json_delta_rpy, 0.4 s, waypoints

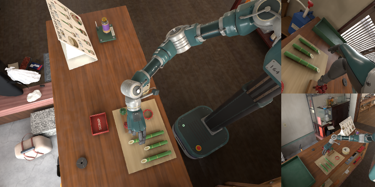R 570 -127 151, 14 12 -98, 23 96 15, 96, tips 15 -12 123, 23 106 124, 6 106 125, -10 40 67, -21 39 60. Base. Camera 655 35 968, -21 -36 -91, -88 48 1

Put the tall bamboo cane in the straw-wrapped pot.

{"arm": {"position": {"x": -4.9, "y": 11.0, "z": -23.9}, "rotation": {"roll": -7.5, "pitch": 3.2, "yaw": 2.1}, "thumb": {"thumb_x": -0.1, "thumb_y": 0.3, "thumb_z": 0.1}, "index": {"index_x": -0.6, "index_y": 0.1, "index_z": 0.0}, "middle": {"middle_x": -0.7, "middle_y": 0.0, "middle_z": 0.0}, "ring": {"ring_x": -0.1, "ring_y": 0.4, "ring_z": -0.2}, "little": {"little_x": -0.3, "little_y": 0.2, "little_z": 0.6}}}
